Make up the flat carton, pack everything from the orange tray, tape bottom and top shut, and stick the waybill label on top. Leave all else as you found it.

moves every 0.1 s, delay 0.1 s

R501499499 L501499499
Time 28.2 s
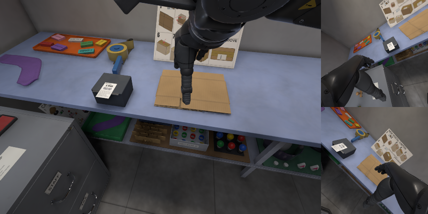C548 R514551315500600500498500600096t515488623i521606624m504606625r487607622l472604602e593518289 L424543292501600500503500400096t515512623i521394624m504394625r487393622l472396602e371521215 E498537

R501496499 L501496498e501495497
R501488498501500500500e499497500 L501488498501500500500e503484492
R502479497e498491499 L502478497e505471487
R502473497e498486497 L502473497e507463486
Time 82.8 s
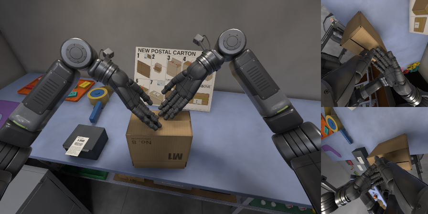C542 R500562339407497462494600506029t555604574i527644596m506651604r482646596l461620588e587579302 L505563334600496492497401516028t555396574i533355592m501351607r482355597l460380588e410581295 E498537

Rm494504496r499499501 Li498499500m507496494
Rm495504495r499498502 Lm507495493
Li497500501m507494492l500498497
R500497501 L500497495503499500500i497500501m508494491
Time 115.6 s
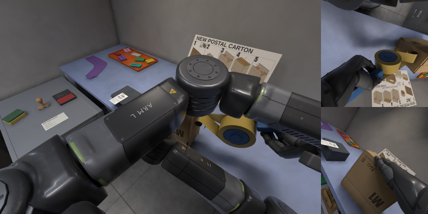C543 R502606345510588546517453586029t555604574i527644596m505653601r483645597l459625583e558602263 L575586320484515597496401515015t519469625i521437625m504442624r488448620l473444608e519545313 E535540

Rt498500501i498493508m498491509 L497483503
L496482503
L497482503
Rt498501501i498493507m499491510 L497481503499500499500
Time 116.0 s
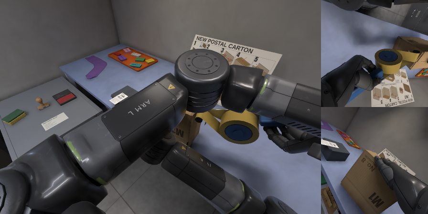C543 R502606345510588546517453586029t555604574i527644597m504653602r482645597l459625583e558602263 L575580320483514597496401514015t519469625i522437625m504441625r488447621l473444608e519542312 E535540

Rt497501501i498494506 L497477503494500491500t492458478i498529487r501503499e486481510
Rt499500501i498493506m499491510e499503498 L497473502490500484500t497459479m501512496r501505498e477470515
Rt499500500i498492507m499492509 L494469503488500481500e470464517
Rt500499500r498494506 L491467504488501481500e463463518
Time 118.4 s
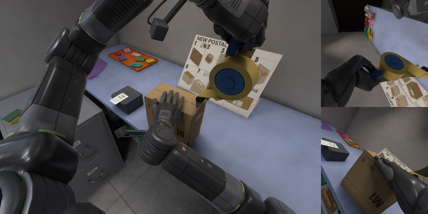C543 R503606345510588547518452586030t557603574i527644597m505653602r483645597l459625583e559602263 L545536337539568562424486563015t511469624i518439625m504439626r487445621l473444608e447540340 E535540

Rt498500501
Rt497501501 L501499501t506458479i502525489
Rt499501500i498492508
Rt498501500 L501499500
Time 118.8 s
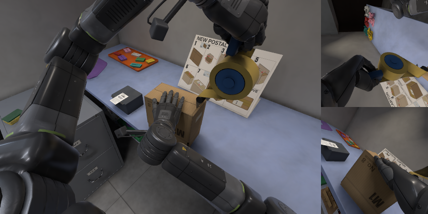C543 R503606345510588547518452586030t557604574i527644597m504653602r482645597l459625583e559602263 L545536338539568562424486563015t511469624i518439625m503439626r487446621l473444608e447540340 E535540

Ri499493507
hold
Rm499492508 L503499498500499501500
Rt498500501 L515503490504498507500t507458479
L529509480508497514500
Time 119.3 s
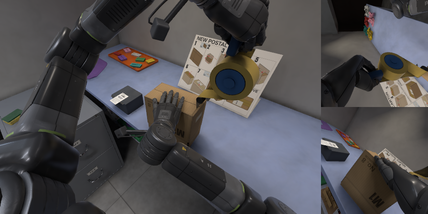C543 R503606345510588547518452586030t556604574i526644596m504653602r482645597l459625583e559602263 L548538335534568565424479561015t512469624i518439625m503439626r487446621l473444608e451538340 E535540

Ri499492508 L539512473511496519500e557469492
L540514472512496520500e560468486
L536519475512497520500e559474482
Rr499494506 L532525478512497520500e556482480
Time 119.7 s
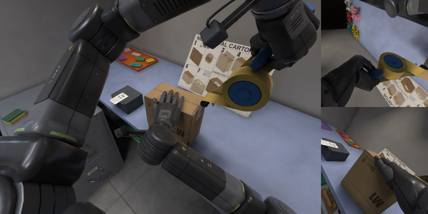C543 R503606345510588546518453586030t556604574i527644597m504653602r482645597l459625583e558602263 L560543327514563576429453553015t513469624i518438625m503439626r487446621l473444608e474526335 E535540

L528532481511498520500e553490479
L526536482511499520500i502527488r501503498e550496478
Rt498501501 L522542485512499520500e548502477
L519547486512500520500e546508477
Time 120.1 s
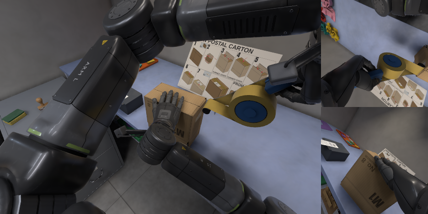C543 R503606345510588546518452586030t556604574i527643597m504653602r482645597l459625583e558602263 L569558320496551586445427541015t514469624i520438626m503439626r488446621l473444608e495524326 E535540

L516549489511500519500t504459479r501504498e544514477
Rt494502501i499492508 L515548490510500518500e540517477
Rt498501500 L512547492510500517500e536521478
Rt493502500 L509544493509501516500e532525481
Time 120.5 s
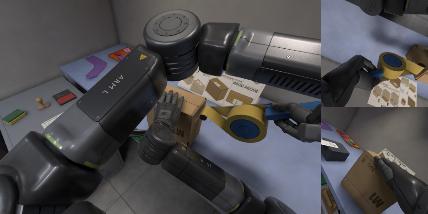C543 R502606345510588546518453586029t555604575i527643597m504653602r482645597l459625583e558602263 L575577317484535592466411529015t514469624i520438626m504439626r488447621l473444608e511531317 E535540

Rt496501500r499495506 L504539496507500513500e524532487
Rt499500501m499492509 L501533499505500509500e515532494
L497524502504501509500e511528496
Rt501499501r499495505 L495517503505501511500e507521496
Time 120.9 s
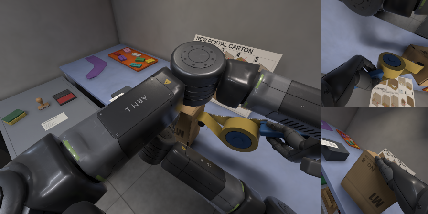C543 R502606345510588546518453586029t554605574i527643597m504654602r482645598l459625583e558602263 L575591316480524595482404520015t515469624i520437626m504439625r488448620l473444608e518543314 E535540

Rm499493508r499496504 L494509503505501513500e508514493
Rm499492508r499496505 L494504503506502515500e508513492
Rt501499501m499491509r499495505 L495500504504501511500i500528487r500501500e504509496
Rt501499501r498496504
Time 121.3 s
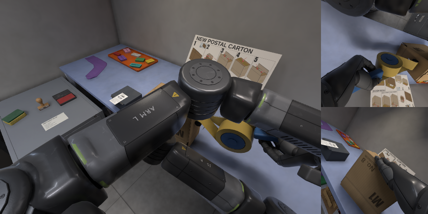C543 R502606345510588546518453586029t555604574i528643597m505654602r483645598l459625583e557602263 L574593317479516597496401515015t517469625i519437626m503440625r488450620l473444608e520549311 E535540

Rm498493507r498495505 L496498505501500502500t500459479i500529487r499498501
L496498504
Rt501499500i497493508 Lt499459479m501509496r500497501
Rr497495505 L495498505r500499500
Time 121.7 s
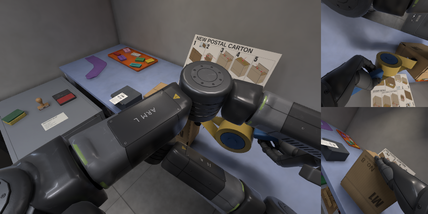C543 R502606345509588546517453586030t555604574i528644597m505654602r483645597l459625583e557602263 L574593316480515597497401515015t518469625i521437626m504441625r488447621l473444608e520549311 E535540

Rt500500501m497492508 L493496506i498528487r500501500
Rt503499501r497494505 L493492507t498459478r500503499
Rt501499501i497493507 L493488507i498527488r501502499
L493485507r500499500
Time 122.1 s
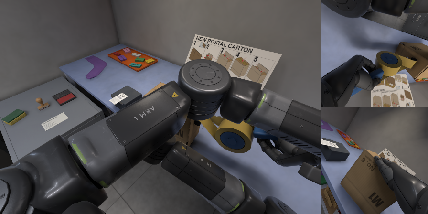C543 R502606345509588546517453587030t556604574i528644596m505654602r483645597l459625583e557602264 L573591317480516597497401516015t518469625i522437625m504441624r488449620l473444608e520548312 E535540

Rt499500500i496493507r497495505 L494484506
Ri496492508r497496505 L495483506t496458478m501508497r500501500
L496483505
Rt501499501r498495506 L496483504
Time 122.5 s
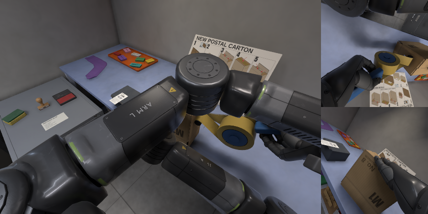C543 R502606345509588546517453587030t555604574i527644596m504654601r482645597l459625583e558602263 L573585317480516597496401516015t520469625i521436625m504441624r488449620l473444608e519545313 E535540

Rr498494506 L496483504t494459478r500498501e499487498
L496482504e500486497
Rt501499500i497492509r498494506 L496482504e499484497
Rm498492509 L496481504500499499500t493459478e497485500
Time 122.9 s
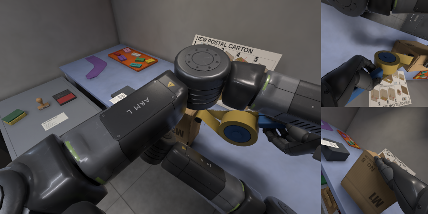C543 R502606345509588546517453586031t556603574i527644597m504654602r482645597l459625583e557602263 L573578317480516596496401516015t519469625i521436625m504441625r488447621l473444608e518540312 E535540

Rt502499500i497491509e499503498 L496477505496499491500e487479508
Rt504499500i497493507m498491509r498494507 L494472506492499485500e477473515
Rt504499500 L491468507490499482500t493459479i499529488e470469518
Rt497501500i498492508r499494506 L490467506490499481500t497461480m500513495r500502499e465466517
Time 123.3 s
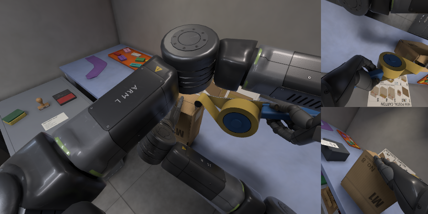C543 R503606345510588546517453586031t560602574i526644597m504653602r481645598l459625583e558602263 L571571319483530594478406526016t512468624i521437625m505437626r488445622l473444608e511531317 E535540

Rt496502500r499495506 L490466506490499480500t500461480i498527488r501506497e461467516
L489465507490499480500e459474517
Rt499501500r500495505 L488466508489499480500
Rt498501500r500494506 L487468509489499480500t502460480i497525489r501506497
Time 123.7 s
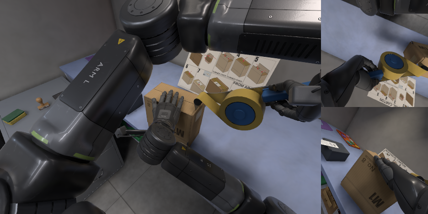C543 R503606345510588547517452586030t557604574i526643597m504653602r482645598l459625583e558602263 L567556322494549587449424540015t511469624i523439625m504438626r488445621l473444608e495521325 E535540

Ri499491508m499492508r500494506 L486470510490499481500
Rt501499500r500495505 L484471511490499482500
Rt501499500 L481473512490499482500t503460480i502528487
Rt499500500i498491509m499493507r500496504 L479476514490499483500e460516518
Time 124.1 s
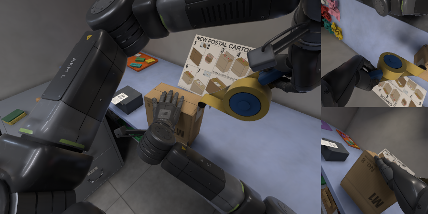C543 R503606345510588547518452586029t557604574i527642597m504653603r482644599l459625583e558602263 L561547325506560580433443548016t511469624i518438625m504438626r488446621l473444608e478522333 E535540

Rr500496503 L477479516491499484500e459518516
Rr500496503 L476481517491499484500t504459480i499525489e456517513
Ri498492508r500496502 L476483517491500485500
Rr499497501 L475486517491500485500
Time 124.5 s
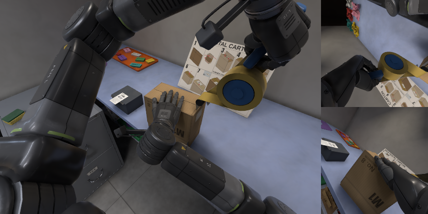C543 R503606345510588547518452586029t555604574i527643597m504653602r482645598l459625583e558602263 L552540332521567571422467554016t511469624i518439625m504438626r488446621l473444608e461530338 E535540

Rt501500500m499493507r499498500 L473490518492500486500t505459479i502527488m501512495
Ri498492508m499493507 L477492515493500489500
Rt499500501r500500499 L488496508
Rt499500501 Lt507458479i499524489
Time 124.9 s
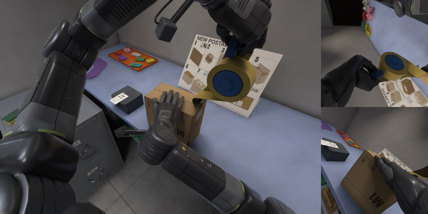C543 R503606345510588546518453586029t556604574i526644596m504654601r482645595l459625583e559602262 L544537338531570565419484556016t511470624i521440625m504439625r488446621l473444608e448537339 E535540

Rr500500499 L503499499
Ri499491510m499492509r500497505 Li497522490
Rt501499501 L502499498501499501500i494519491r500504498
Rr500496505 L515503489504499507500
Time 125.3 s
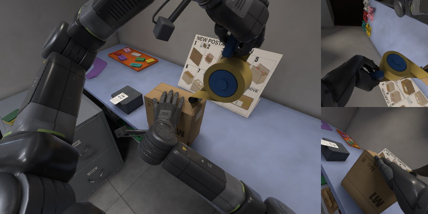C543 R503606345509588546518453586030t556604574i527644596m504654601r482645596l459625583e559603263 L544537337530569566419482555016t512470624i523440625m505438626r488447620l473444608e448536340 E535540

Ri498491509r500497503 L532508478509498514500t507457478i495520491r500503499
Rt500499501i499492509r501497503 L543513472512498518500i498524489e562470490
Ri499492509r501498503 L544516471513498520500e563470484
Rt499500501i498492508 L538520474513498520500i494522490m500513494r501502499
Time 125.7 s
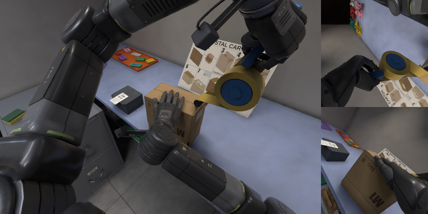C543 R503606345509588546518453586031t557603574i527644596m505654601r483645596l459625583e558602263 L559543327511563577425454548015t513470625i527440625m505438626r488447620l473444608e470526336 E535540

Ri498491510 L532526477513499519500
Ri498491509r500495505 L528534481512500520500
Ri498492508 L524539484511500520500t507457478i492520491r500503499
Rt500499501i498492508r500495506 L521545486511500520500
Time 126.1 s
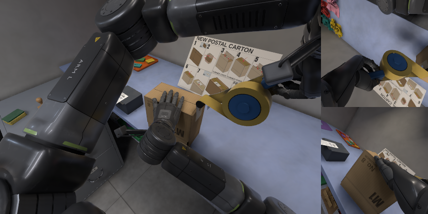C543 R503606345510588547518452586030t556604575i527643597m505653602r482644597l459625583e558602263 L568555321496551586439431539015t514470625i529441625m504438626r488448620l473444608e492523327 E535540

Ri498492508r500495506 L518547488511501520500i491521490
Rt499500500i498492507 L515548489510501520500i491522490r501500500e540512477
Ri498492507m498493507r500497504 L513548490509501519500
Ri498492506 L510545493508501517500t506458478i491524489m500514494r500500499
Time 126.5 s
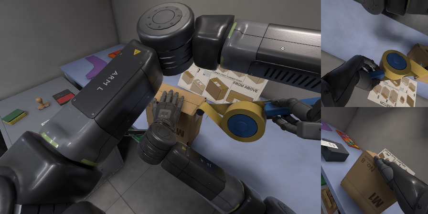C543 R502605345509588547518452586030t556603575i527643598m505653603r482644598l459625583e558602263 L574574317485536592461412528015t515469625i530441625m504438626r489448620l473444608e508528318 E535540

Ri498493505m498493506e498502499 L508542495508501515500r500502499e529533485
Rt499501499i498494505r501496505 L503535498506501511500e520538493
Ri498493506 L499530500504500509500t505460479i494528487e512533497
Ri498495505m498492508r500494506 L496521502504501509500e509522496
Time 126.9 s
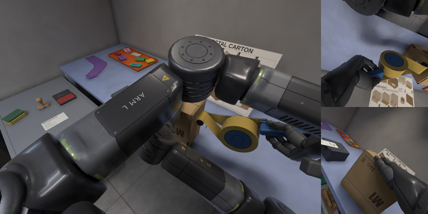C543 R502606345510588546518453586030t556604574i527644596m505654601r483646597l459625583e557602263 L575590316480524595477405519015t518467624i523436626m502438626r488449620l473444608e517541314 E535540

Rt498501501m497491509r500492508 L495514503504502512500e508518495
Ri498495505r500494506 L494506503504502515500t502462480i497531486r500499500e506516495
Rt499500501r500497503 L494502503504502516500
Rt500499501m497490510r500496504 L496496502503501512500t498461480m502510495r499500500
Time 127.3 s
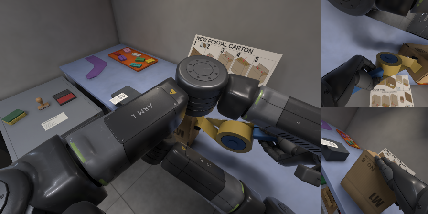C543 R502606345510588546518453586029t555604574i527644595m505654601r482646597l459625583e557602263 L573593317479516597494401515014t522468624i519435626m503442625r488448620l473444608e520548312 E535540

L498491501502501506500
Rr500495505 L499488501t494461480m502507496r500502500
Rt499500501i498495506m497490511 L498488501t493461480r501500500
Rt498500501 L499488501t492461480r500498501
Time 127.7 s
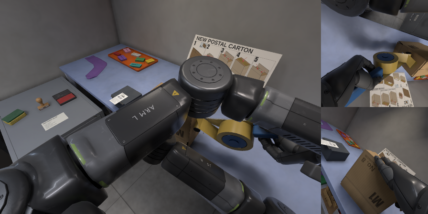C543 R502606345510588546518453586030t556604574i527644595m505654601r482645596l459625583e558602263 L573589317480514597498401514013t523467624i519435626m504442625r488450620l473444608e520546311 E535540

Ri498494507r500495506 L499488501
Ri498493508r500494506 L499492501t491461480r499500500
Rt498500502i498493508r500495506
Rt500500501i498491509 Lt490461480r501500500
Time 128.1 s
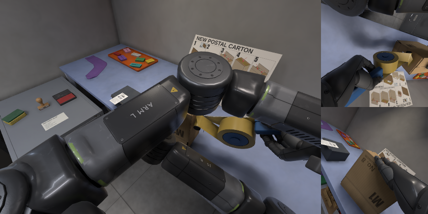C543 R502606345510588546518453586030t555604574i527644596m504654602r482645597l459625583e558602263 L573586317480514597498401514014t523467624i519435626m504442625r487448620l473444608e520544312 E535540

Rt499500501i498492509
Lt489461479r500499500
Rt500499501m497490509 L500498501r500501500
Rt499500501r500495505 L502496502
